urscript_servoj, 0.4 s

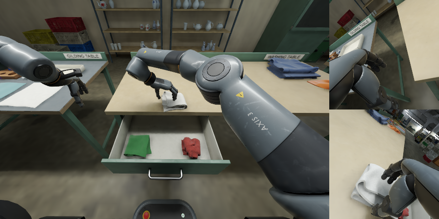R joints 107 9 -106 38 -90 107 -50, 624 -7 851, 9 -14 -99, 4 -99 14, 64, tips 17 6 124, 27 87 125, 6 87 124, -16 87 121. L joints 130 109 -125 111 -100 63 -132, 522 375 923, 0 0 -100, -93 -37 0, 80, tips 17 2 123, 28 -95 125, 6 -95 125, -17 -95 121. Torso joints 480. Base. Head 0 45. Camera 132 1 1237, 71 0 -71, 0 -100 0
servoj([1.8729, 0.1609, -1.8448, 0.6666, -1.5747, 1.8747, -0.8749]) # right
rq_move(85) # right
set_thumb([0.017, 0.006, 0.124]) # right
set_index([0.027, 0.087, 0.125]) # right
set_middle([0.006, 0.087, 0.124]) # right
set_ring([-0.016, 0.087, 0.121]) # right
servoj([2.2746, 1.9098, -2.1757, 1.9335, -1.7434, 1.1060, -2.3030]) # left
rq_move(42) # left
set_thumb([0.017, 0.002, 0.123]) # left
set_index([0.028, -0.095, 0.125]) # left
set_middle([0.006, -0.095, 0.125]) # left
set_ring([-0.017, -0.095, 0.121]) # left
set_torso([0.480])
set_base([0.000, 0.000, 0.0000])
set_head([0.0016, 0.7868])

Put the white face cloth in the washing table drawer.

servoj([1.8711, 0.1529, -1.8457, 0.6542, -1.5780, 1.8698, -0.8775]) # right
rq_move(84) # right
set_thumb([0.017, 0.007, 0.124]) # right
set_index([0.027, 0.086, 0.125]) # right
servoj([2.2727, 1.9108, -2.1756, 1.9307, -1.7438, 1.1006, -2.3095]) # left
set_thumb([0.017, 0.001, 0.123]) # left
set_ring([-0.017, -0.096, 0.121]) # left
set_base([0.000, 0.000, 0.0003])
